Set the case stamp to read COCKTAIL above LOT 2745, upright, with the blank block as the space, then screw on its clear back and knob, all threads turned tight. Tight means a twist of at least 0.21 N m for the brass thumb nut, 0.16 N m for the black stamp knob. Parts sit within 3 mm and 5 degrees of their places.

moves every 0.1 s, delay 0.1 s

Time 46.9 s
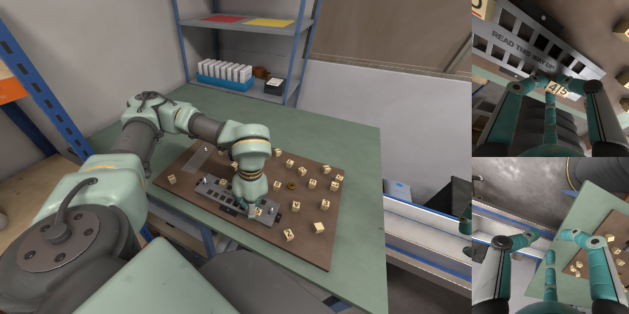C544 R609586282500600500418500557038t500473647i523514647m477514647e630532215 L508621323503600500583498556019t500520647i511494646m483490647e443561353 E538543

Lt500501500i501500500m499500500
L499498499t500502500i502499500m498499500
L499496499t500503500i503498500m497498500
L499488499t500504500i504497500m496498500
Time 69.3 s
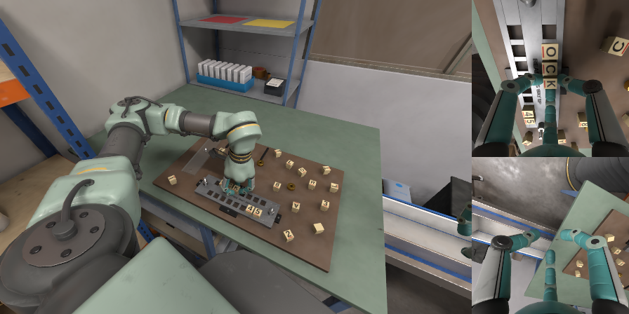C544 R610587282500600500418500557038t500473647i523514647m477514647e631532215 L499622340496600503498497600021t500521647i519489647m489494647e433563350 E538543

L500488499t500504500i504498500m496497500
L501481500500501500500t500505500i504498500m490494500
L507476507500504500500t500502499i502499499
L515475516499508500500
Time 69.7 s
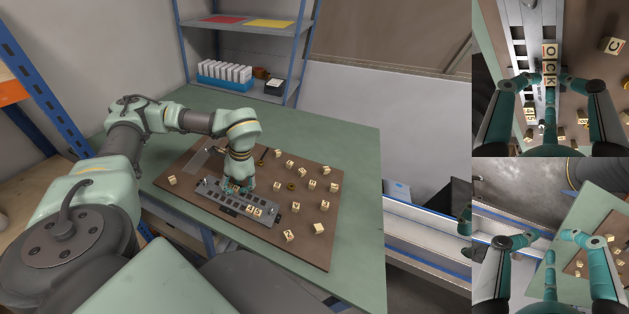C544 R610587282500600500418500557038t500473647i523514647m477514647e631532215 L500618340496600503499497600032t500526647i522487647m483490646e433560351 E538543

L527482529499515500500t500502500i501499500m495497500
L536490540498521500500t500502500m497498500
L544496549498525500500
L548498554499527499500
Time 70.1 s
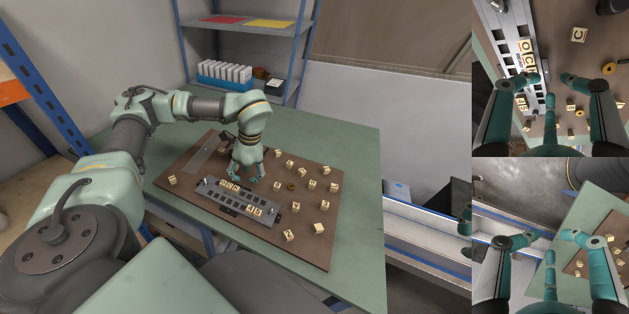C544 R610587282500600500418500557038t500473647i523514647m477514647e631532215 L509612351496600502517499599038t500527647i523486647m477487646e443556354 E538543

L551498556499529498500
L551499557499530498500
L549498555500528498500
L544498551500526498500
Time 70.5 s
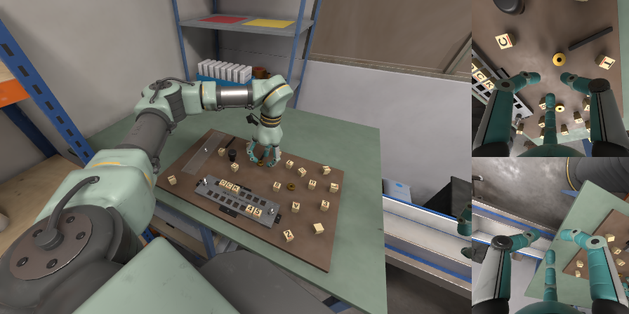C544 R609587282500600500418500557038t500473647i523514647m477514647e630532215 L527612371498600500549501587039t500527646i523486647m476486646e461553354 E538543

L536498541501521498500
L527499530501516498500
L515503517501510499500
L506507507
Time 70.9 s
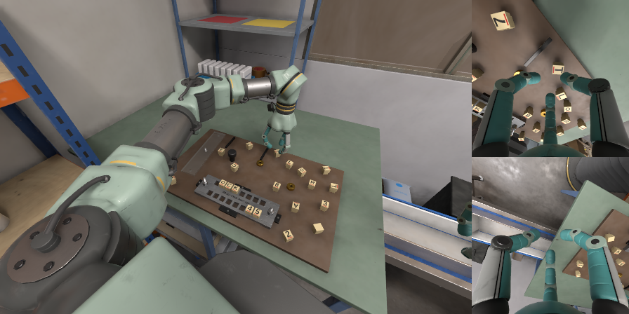C544 R609587282500600500418500557038t500473647i523514647m477514647e630532214 L539612385500600500569500572039t500527646i523486647m476486646e476551353 E538543

hold
L499503499
hold
hold
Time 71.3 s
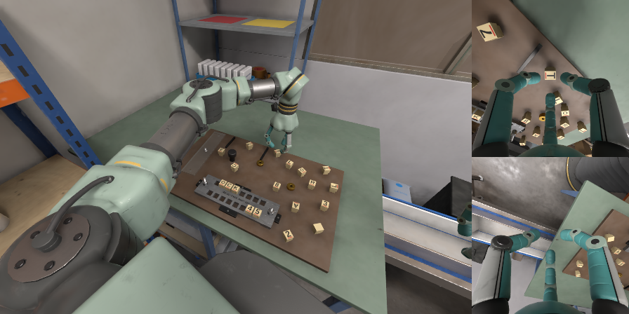C544 R609587282500600500418500557038t500473647i523514647m477514647e630532215 L540614386500600500570500571039t500527646i523486647m476486646e477552353 E538543

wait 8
L498502498
L498506498
L498512498
L499515499t500496500i496503500m503502500
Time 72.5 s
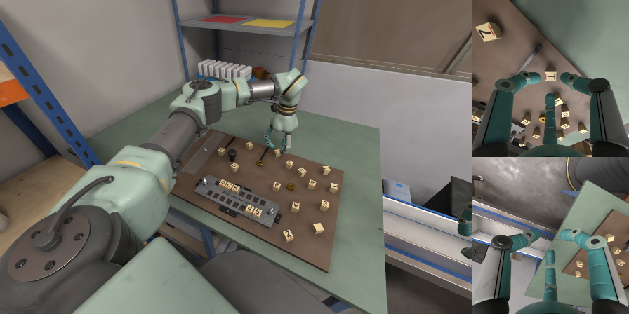C544 R609587282500600500418500557038t500473647i523514647m477514647e630532215 L540616386500600500570500571039t500527646i523486647m476486646e477554353 E538543

L499515499m504502500
L499513499t500495500i495503500m504502500
L499508499t500495500i495503500m504502500
Lt500496500i495503500m504502500
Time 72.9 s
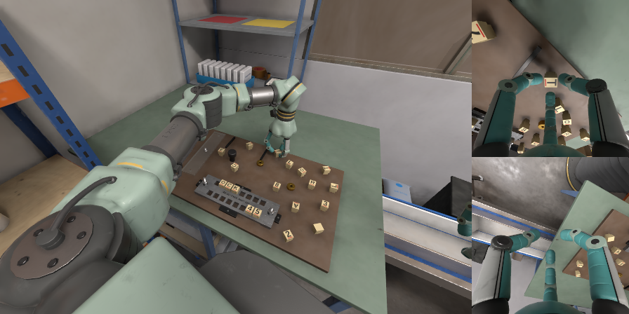C544 R609587282500600500418500557038t500473647i523514647m477514647e630532215 L540622386500600500570500571028t500522646i518489647m480489647e477557352 E538543

Lt500495500i495503500m504502500
Lt500501500i500500499m504503500
Lm504503500
L499500498m504503500
